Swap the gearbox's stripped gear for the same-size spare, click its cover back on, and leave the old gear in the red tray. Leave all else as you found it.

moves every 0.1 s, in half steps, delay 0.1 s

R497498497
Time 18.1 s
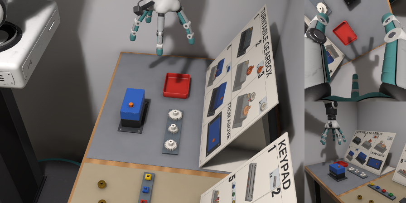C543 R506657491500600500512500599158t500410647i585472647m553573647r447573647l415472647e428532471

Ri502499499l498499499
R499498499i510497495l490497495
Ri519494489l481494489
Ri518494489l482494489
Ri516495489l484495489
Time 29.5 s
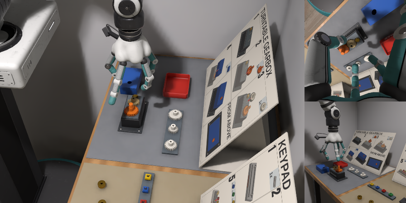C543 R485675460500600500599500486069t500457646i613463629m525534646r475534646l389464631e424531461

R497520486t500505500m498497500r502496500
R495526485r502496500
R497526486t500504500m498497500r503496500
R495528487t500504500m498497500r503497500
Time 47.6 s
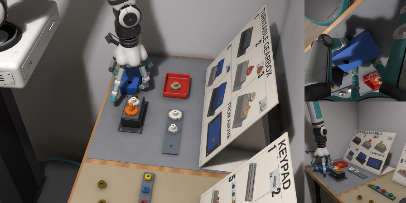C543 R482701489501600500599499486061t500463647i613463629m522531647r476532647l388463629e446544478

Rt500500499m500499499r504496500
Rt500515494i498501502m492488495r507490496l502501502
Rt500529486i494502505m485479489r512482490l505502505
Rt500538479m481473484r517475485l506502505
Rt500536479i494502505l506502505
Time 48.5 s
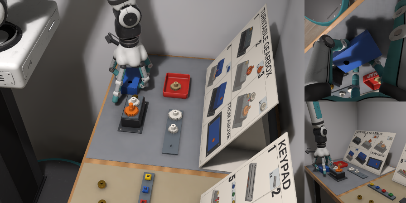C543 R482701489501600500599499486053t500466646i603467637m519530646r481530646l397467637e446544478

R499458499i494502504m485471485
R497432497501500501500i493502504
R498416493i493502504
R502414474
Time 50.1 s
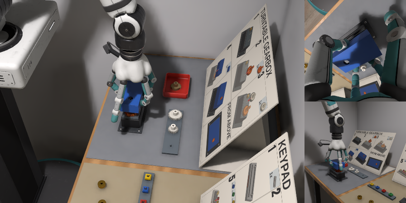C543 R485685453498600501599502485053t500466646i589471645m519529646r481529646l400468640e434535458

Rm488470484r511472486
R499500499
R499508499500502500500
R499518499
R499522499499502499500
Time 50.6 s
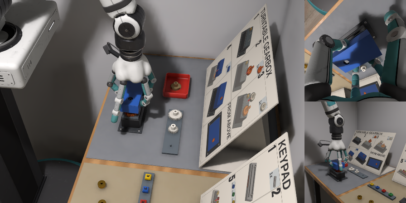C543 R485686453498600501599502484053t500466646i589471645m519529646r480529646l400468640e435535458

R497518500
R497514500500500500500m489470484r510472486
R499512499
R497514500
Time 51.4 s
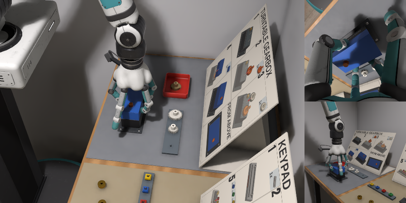C543 R485692453499600500599502484053t500465646i589471645m519528646r480528646l400468640e441538457

R496500502t500527487m489480491r510481492
R496498502t500510497m497492498r502492498
Rt500499500m500499500r499500500
Rm501500500
R496498502t500499500m501500500r500500499
R497494500m501500500r500500499
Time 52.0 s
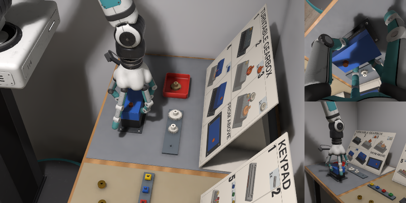C543 R485692453499600501599501484057t500463647i589471645m519530646r479530646l400468640e440538457

R497482500t500498500i502499499m503502500r499501500l499500499
R497468500t500493499i509497496m506505500r496505500l495498496
R496446499t500489499i513496493m509509499r492509500l491497493
R497428497t500489500i513496492m508509500r491510501l491497493
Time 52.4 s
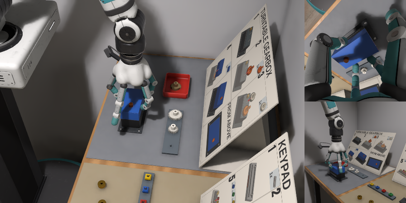C543 R485687453498600501599502484065t500459646i594470643m523533646r477533646l400468640e437536458

R499424499i512496491r494506500l494498495
R499428499i511496491l496498496
R499444499i509497493l494498494
R499462499
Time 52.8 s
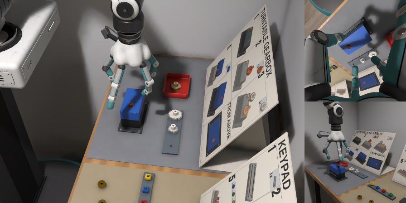C543 R485671453499600501599501484085t500450647i608465633m529541646r470541646l393465634e423530459

R500482497
R500494497r500500501
hold
hold
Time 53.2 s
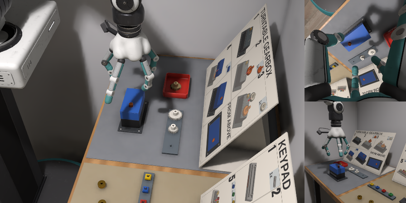C543 R485668453498600501599502484085t500450647i613464630m530541646r470541646l388464629e418529459

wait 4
Ri500500499
hold
hold
Ri504499497
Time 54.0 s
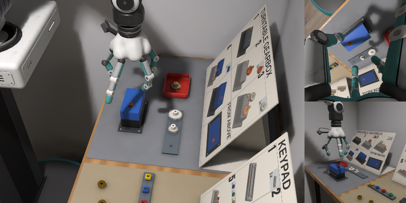C543 R485668453498600501599502484085t500450647i610464632m530541646r470541647l388464629e419529459

Ri504499496
hold
Ri501499499
hold
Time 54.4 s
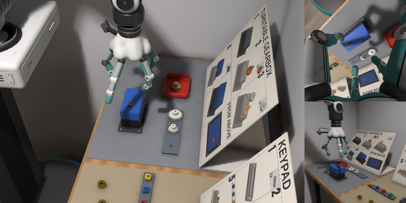C543 R485668453498600501599502484085t500450647i613464629m530541646r470541647l388464629e419529459

done
